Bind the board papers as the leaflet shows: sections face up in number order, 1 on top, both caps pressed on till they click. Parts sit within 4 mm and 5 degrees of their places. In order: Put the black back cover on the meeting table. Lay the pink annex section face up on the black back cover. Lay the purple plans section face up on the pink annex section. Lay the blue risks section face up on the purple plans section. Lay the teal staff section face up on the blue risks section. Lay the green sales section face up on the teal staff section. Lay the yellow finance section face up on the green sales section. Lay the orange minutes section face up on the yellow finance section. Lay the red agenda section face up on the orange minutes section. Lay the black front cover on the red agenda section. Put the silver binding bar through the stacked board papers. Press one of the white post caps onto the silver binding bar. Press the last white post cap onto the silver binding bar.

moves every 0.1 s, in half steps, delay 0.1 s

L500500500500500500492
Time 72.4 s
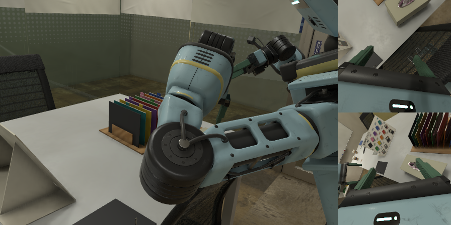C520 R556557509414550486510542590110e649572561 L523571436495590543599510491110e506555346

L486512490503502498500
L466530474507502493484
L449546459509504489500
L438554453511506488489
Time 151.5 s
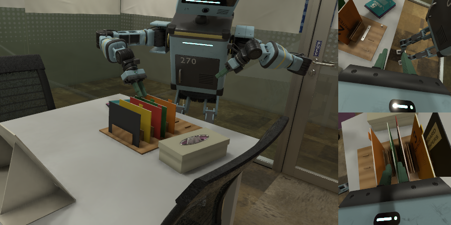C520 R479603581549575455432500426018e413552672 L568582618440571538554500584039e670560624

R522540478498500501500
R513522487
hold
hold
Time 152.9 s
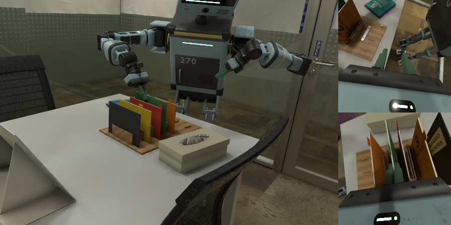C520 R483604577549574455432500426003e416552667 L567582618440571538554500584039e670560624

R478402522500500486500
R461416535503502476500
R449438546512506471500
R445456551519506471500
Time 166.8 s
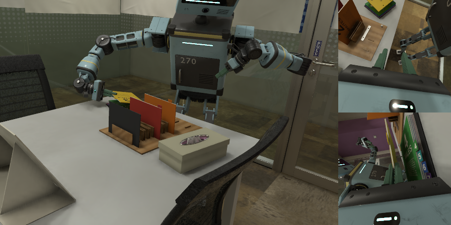C520 R436626647597512480486599493003e405565709 L568582618440571538554500584039e670560624

R500516500499500503500
R500516500497498507500
R500514500496500508500
R500512500496500505500
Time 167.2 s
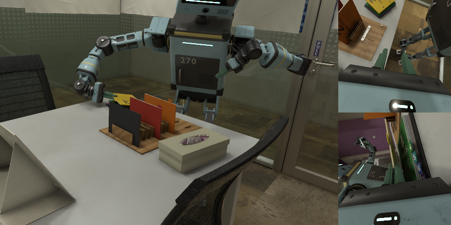C520 R436629648597514480485599493003e406566708 L568582618440571538554500584039e670560624

R500508500498500504500
hold
R498502501
hold
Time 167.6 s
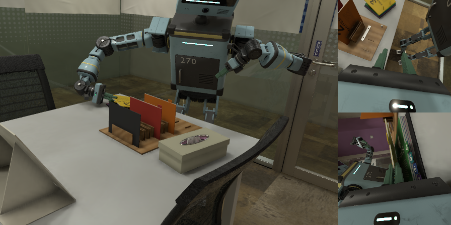C520 R436631648597516480482598491003e406566708 L568582618440571538554500584039e670560624

hold
hold
R497500499498498501512
R497500499498498501527
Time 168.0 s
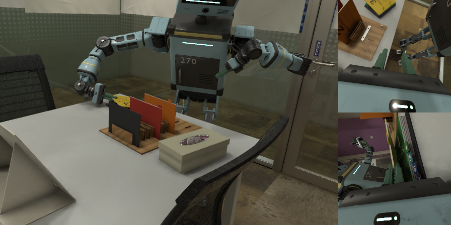C520 R436631648596516479482598491003e406566708 L568582618440571538554500584039e670560624

R496498501
R492498503500500500516
R480496506
R469494508500500500507
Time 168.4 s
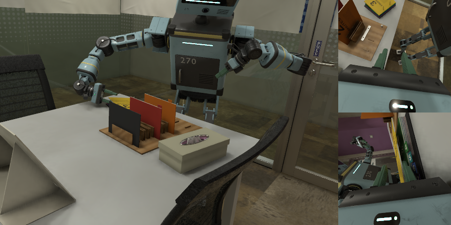C520 R434631648597516480481598490041e406567708 L568582618440571538554500584039e670560624

R454492511
R446486512
R471464500496500505500
R509444485489500509496
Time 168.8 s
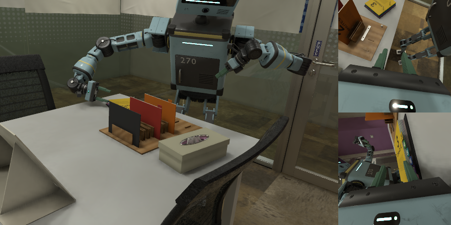C520 R425628650596517480481598490048e406567707 L567582618440571538554500584039e670560624

R535442470481502510500
R546454460473502513493
R550462455468504516500
R548466454467506515497
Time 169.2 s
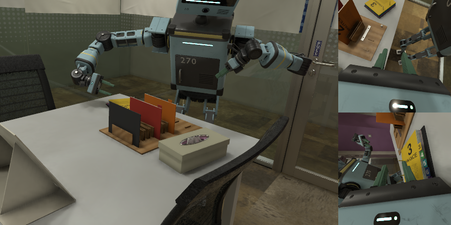C520 R431618644595522476473593477040e405559714 L568582618440571538554500584039e670560624

R550468455467506515500
R548468454467504515500
R550468453468504516500
R552470451469504518496
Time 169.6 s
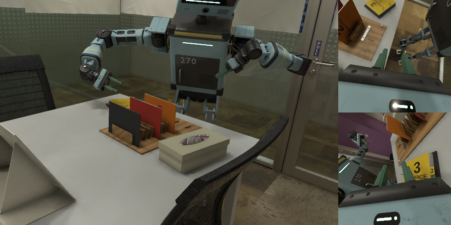C520 R444609633591525466460579453037e404556717 L568582618440571538554500584039e670560624

R553470453470504520500
R553472450471502522500
R553474450474500527500
R555480449478500529495
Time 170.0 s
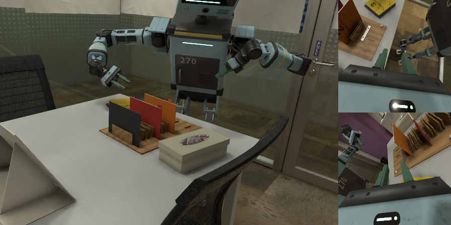C520 R456603622585531458448559438033e404555717 L568582618440571538554500584039e670560624

R555484452482498531500e498498468
R553486453486498533500
R550488453489498534500
R548496456494496535500
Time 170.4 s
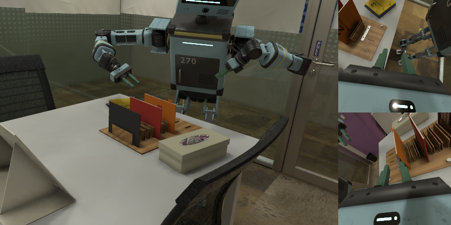C520 R468599611577544454438536430028e404555710 L568582618440571538554500584039e670560624

R545498459497496535500
R543498460498498537497
R541498461498498537497
R538498460500498536500e514472424
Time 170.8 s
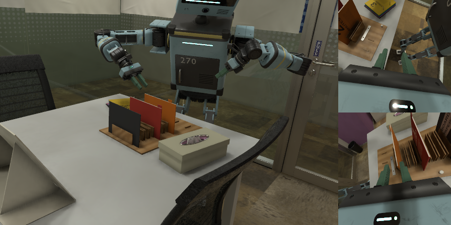C520 R478598602564562454433516427028e405554697 L568582618440571538554500584039e670560624

R530498466499498532497e517474431
R523496473498500523497
R514498486499500513500
R507500496500500507500
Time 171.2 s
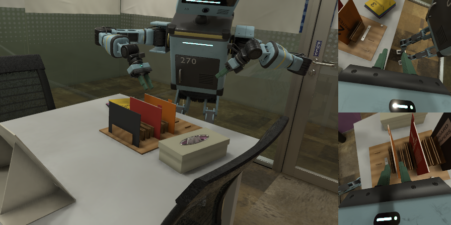C520 R485598596551573454433501426025e408549682 L568582618440571538554500584039e670560624

hold
R500500500
hold
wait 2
R512516492500500500495
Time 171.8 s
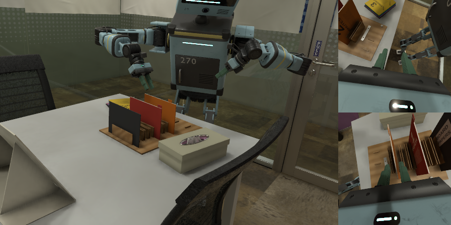C520 R485598596550574454432500426025e409549681 L568582618440571538554500584039e670560624

R521530484499500498493
R526540478
R528544474
R528544474
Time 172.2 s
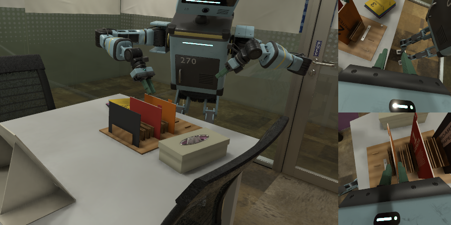C520 R489603593550573454433500426018e411551676 L568582618440571538554500584039e670560624

R523538477
R513524487
hold
hold
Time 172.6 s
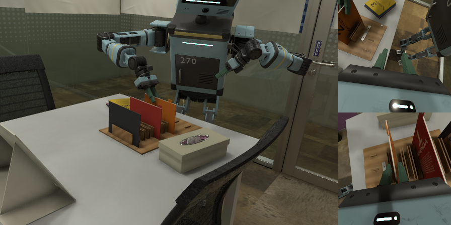C520 R494611588550573454433500426018e415555669 L568582618440571538554500584039e670560624

R500500500498500501482
R500500500
hold
hold
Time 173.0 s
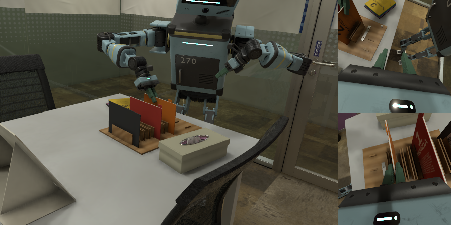C520 R494611588550573454432499426004e415555669 L568582618440571538554500584039e670560624

hold
hold
R500466500
R500432500e495464503
R499408503499500498500e492458510
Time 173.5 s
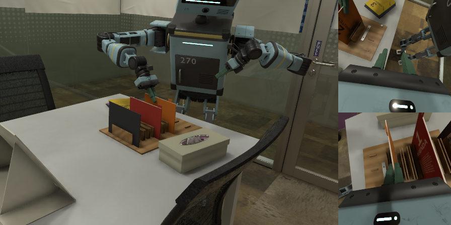C520 R494609588550573454433499426003e414554670 L567582618440571538554500584039e670560624

R496402508498500494500e490462518
R483416521500502486500
R470442534502504477500
R459480546510504472500
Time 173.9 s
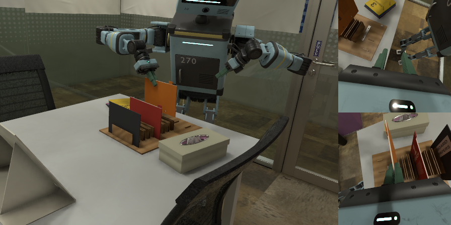C520 R492589590553571453432503427003e412546674 L568582618440571538554500584039e670560625

R454512550517504472500
R453528552520506472500
R453530552523506473500
R454528554522506471500
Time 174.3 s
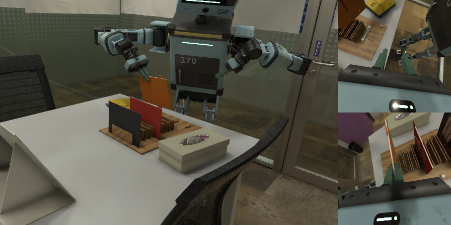C520 R484589599564564458432522430003e406550690 L568582618440571538554500584039e670560625

R453528552522506471500
R453528552523506473500
R453526552523506473500
R453528552522508471500
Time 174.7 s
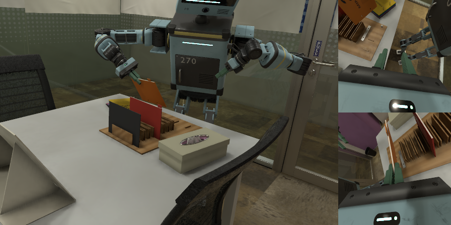C520 R472596612576556466436550441003e404553704 L568582618440571538554500584039e670560624

R453528552522506471500
R452526551520506472500
R452526551521506474500
R452526551523506473500
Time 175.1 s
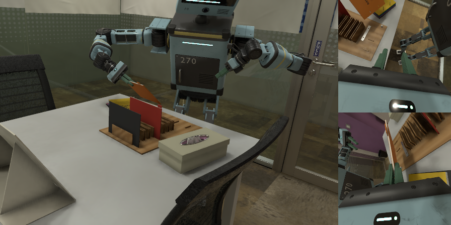C520 R461602624585544470447572455003e404553713 L568582618440571538554500584039e670560625

R452526551522506471500
R452526551522506471500
R452526551523506473500
R451526549521506474500
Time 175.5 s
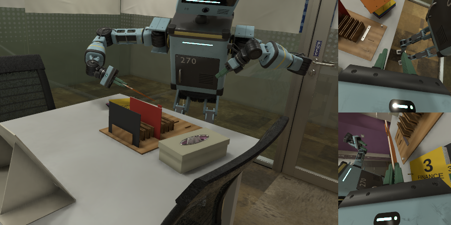C520 R451607633590532472460586469003e404553718 L568582618440571538554500584039e670560624

R453526548520506472500
R458534542520506475500
R465540535516504480500
R478544524511502488500
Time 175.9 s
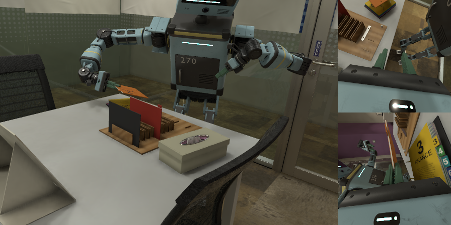C520 R440614645594517471479597488003e405556719 L568582618440571538554500584039e670560624

R487542513507502493500
R494528506
R498512501
hold
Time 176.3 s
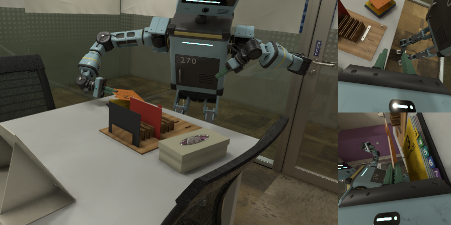C520 R436622649595512471486599494003e405560715 L568582618440571538554500584039e670560624

hold
R500500500
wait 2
R499494496499496498500
R499490491501492497500e498500479
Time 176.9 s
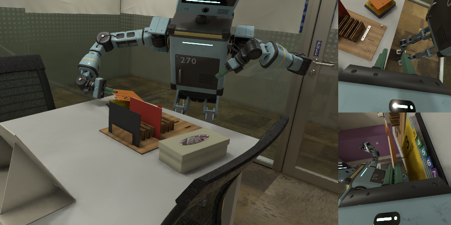C520 R436623649595512471485599494003e405560715 L568582618440571538554500584039e670560624

R499496491502492499500e500502481
R499504496500496500500e501506490
R500506500
hold
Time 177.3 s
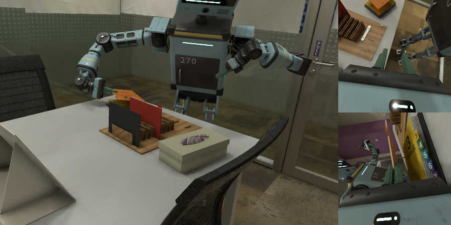C520 R436622647596512475486599494003e405561712 L568582618440571538554500584039e670560624

hold
hold
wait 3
R502508499500498500500
R502514499
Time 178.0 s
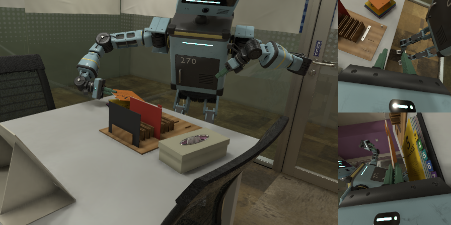C520 R436623647596512475486599494003e405561711 L568582618440571538554500584039e670560624

R502514499
R500514500
R500514500
R500514500
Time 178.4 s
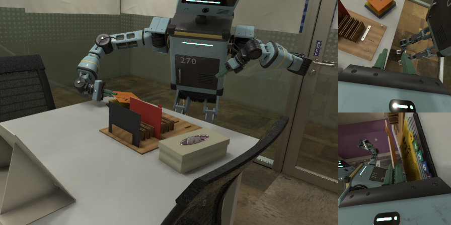C520 R436626647596512476486599494003e405563709 L568582618440571538554500584039e670560624

R500520500498500504500
R500524500496500508500
R501524502495500511500
R498518501
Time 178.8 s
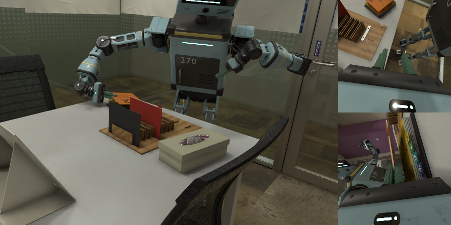C520 R436628647597509476489599494004e406566707 L568582618440571538554500584039e670560624

R497504499499500506500
hold
hold
R496502498498500501510
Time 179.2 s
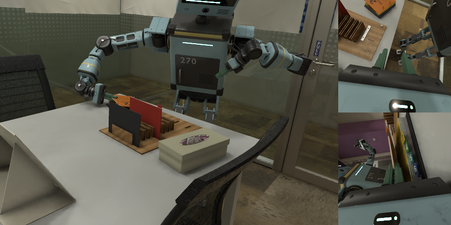C520 R436631648596514476484598492003e406566708 L568582618440571538554500584039e670560624

R496502498498500501509
hold
R498498501
R498498501500500500512
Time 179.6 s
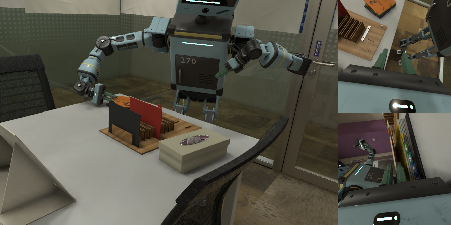C520 R436631647596514476484598491012e406566708 L567582618440571538554500584039e670560624

R496498501
R491500501500500500512
R482498505
R471494510500500500506
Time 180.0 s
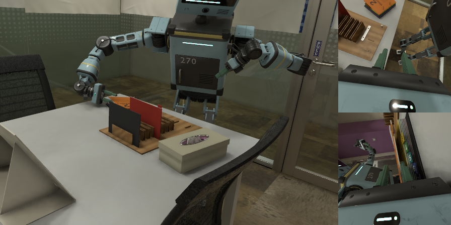C520 R435631647596514476484598491033e406566708 L568582618440571538554500584039e670560624

R454492514
R447488514
R471466500496498505500
R504444481492496510500
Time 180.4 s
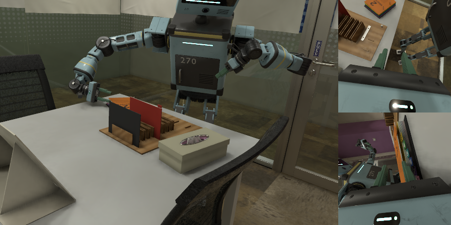C520 R426629650596514476484598492039e406567707 L568582618440571538554500584039e670560624

R528442460486496519500
R540452445482494527495
R543462438478492529500
R542466436478492529500
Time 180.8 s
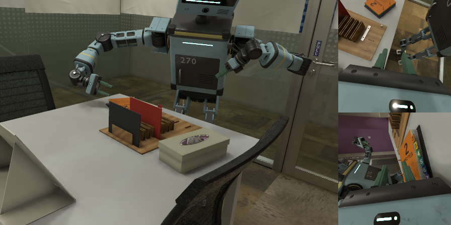C520 R429619644595522477473595483039e404559712 L568582618440571538554500584039e670560624

R541466435480492528500
R541468435480494528497
R542470436478494529500e498486479
R540470437478492529500
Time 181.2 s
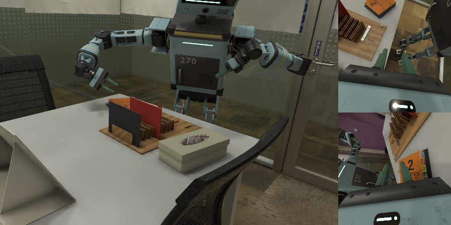C520 R438611629589539478456583466031e404556710 L568582618440571538554500584039e670560624

R539472436478492529500
R541476435479494530497
R540478433479494530500
R540480433478492529500
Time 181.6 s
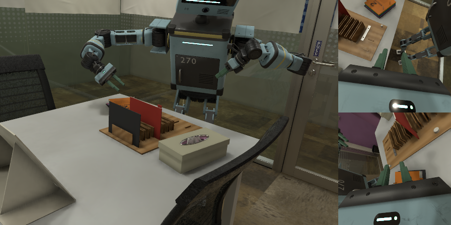C520 R449604614579556474440561448028e404554703 L568582618440571538554500584039e670560624

R541484435478492529500
R539486436478494529500e507486450
R538488434478494529500
R538490434478492529497
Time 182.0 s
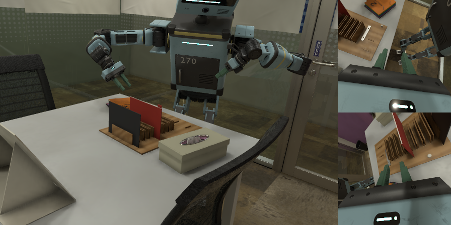C520 R458601599567567468433537436028e406552692 L568582618440571538554500584039e670560624

R538492434480492528500
R536492435480494528500
R531492446483496525500
R524494460486496519500
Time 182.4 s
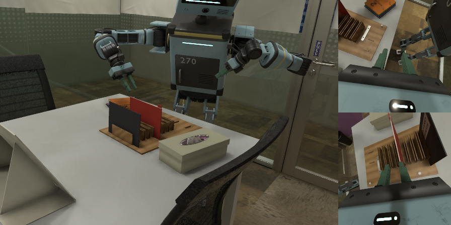C520 R466599585555574460432512428025e409550679 L568582618440571538554500584039e670560624

R513498477492498510500
R505500489496500505500
hold
hold
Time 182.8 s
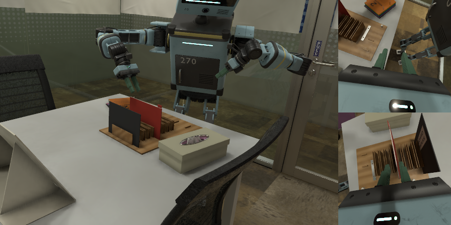C520 R470598579549576456432501426025e412549674 L568582618440571538554500584039e670560624

hold
hold
hold
R508516490500500500495
R517532482500500500493
